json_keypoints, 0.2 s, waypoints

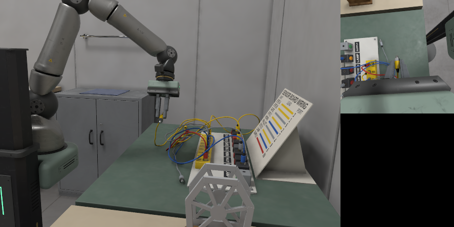R 114 -418 191, -41 0 -91, -1 100 0, 14. Base. Camera -896 -620 413, 97 16 -21, 17 -98 3
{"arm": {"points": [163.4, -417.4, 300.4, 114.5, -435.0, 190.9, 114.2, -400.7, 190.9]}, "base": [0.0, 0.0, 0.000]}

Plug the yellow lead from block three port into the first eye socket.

{"arm": {"points": [193.2, -438.2, 320.9, 155.5, -443.8, 206.7, 157.7, -423.7, 206.8]}}
